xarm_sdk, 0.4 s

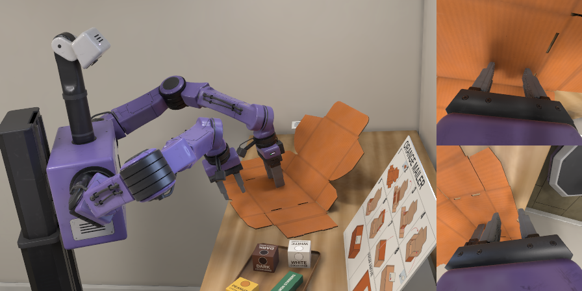R 433 -129 73, 28 21 -94, -96 2 -28, 39. L 594 18 17, 18 1 -98, -6 100 0, 61. Base. Camera 204 -1480 742, 14 92 -36, 98 -18 -10
right.set_servo_cartesian([433.0, -128.8, 73.0, -163.4, 12.0, -87.7])
right.set_gripper_position(353)
left.set_servo_cartesian([594.4, 18.4, 17.0, -180.0, 10.6, -176.4])
left.set_gripper_position(551)
base.move(0.0, 0.0, 0.0)

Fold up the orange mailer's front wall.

right.set_servo_cartesian([425.8, -28.5, 31.8, -147.4, 7.5, -92.3])
right.set_gripper_position(416)
left.set_servo_cartesian([594.5, 18.3, 3.1, -179.6, 10.1, -176.8])
left.set_gripper_position(553)
base.move(0.1, 0.0, 0.0)
